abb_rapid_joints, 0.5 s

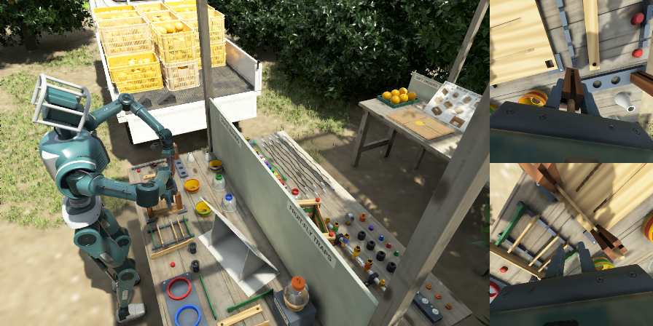R joints 92 43 -114 113 -98 68 -76, 396 -170 124, 0 0 -100, 53 85 0, 26. L joints 99 32 -124 94 -84 61 30, 477 170 126, 0 0 -100, 46 89 0, 30. Torso joints 491. Base. Camera 268 -1409 1297, 33 72 -61, 91 -41 0
T_ROB_R: MoveAbsJ [91.7,43.1,-114.1,113.1,-98.2,68.3,-76.5], vmax, fine, tool0;
T_ROB_R: g_MoveTo 25.8;
T_ROB_L: MoveAbsJ [99.0,32.4,-123.6,93.9,-83.6,61.2,30.1], vmax, fine, tool0;
T_ROB_L: g_MoveTo 29.6;
Set_torso [491.1];
Set_base [0.0,0.0,0.0];

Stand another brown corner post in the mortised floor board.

T_ROB_R: MoveAbsJ [87.6,49.8,-115.3,100.9,-96.9,64.1,-46.9], vmax, fine, tool0;
T_ROB_L: MoveAbsJ [99.8,26.5,-123.7,98.7,-84.8,59.7,67.3], vmax, fine, tool0;
T_ROB_L: g_MoveTo 0.0;
Set_torso [489.6];
